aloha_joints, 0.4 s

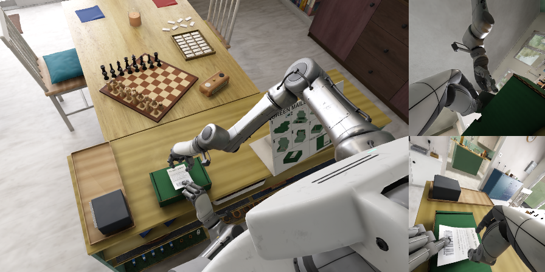R joints 74 36 -121 96 -6 -17 109, 542 1 848, -10 10 -99, 64 77 2, 25, tips 14 22 134, 16 79 135, 7 47 80, -11 43 71. L joints 6 4 -70 79 76 92 -86, 468 12 835, 89 37 -28, -31 3 -95, 0, tips 18 -49 133, 19 -60 135, 7 -49 68, -11 -47 60. Torso joints 844. Base. Camera 73 176 1779, 50 -29 -82, -43 -90 6
[0.102, 0.064, -1.229, 1.386, 1.326, 1.610, -1.508, 0.00, 0.018, -0.049, 0.133, 0.019, -0.060, 0.135, 0.007, -0.049, 0.068, -0.011, -0.047, 0.060, 1.299, 0.632, -2.111, 1.678, -0.109, -0.293, 1.897, 0.24, 0.014, 0.022, 0.134, 0.016, 0.079, 0.135, 0.007, 0.047, 0.080, -0.011, 0.043, 0.071, 0.844, 0.000, 0.000, 0.000]

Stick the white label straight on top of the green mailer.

[0.102, 0.064, -1.229, 1.385, 1.327, 1.610, -1.507, 0.00, 0.028, -0.067, 0.125, 0.021, -0.042, 0.127, 0.007, -0.048, 0.068, -0.011, -0.046, 0.061, 1.242, 0.586, -2.090, 1.601, -0.106, -0.291, 1.884, 0.24, 0.014, 0.022, 0.134, 0.016, 0.079, 0.135, 0.007, 0.047, 0.080, -0.011, 0.043, 0.071, 0.844, 0.000, 0.000, 0.000]
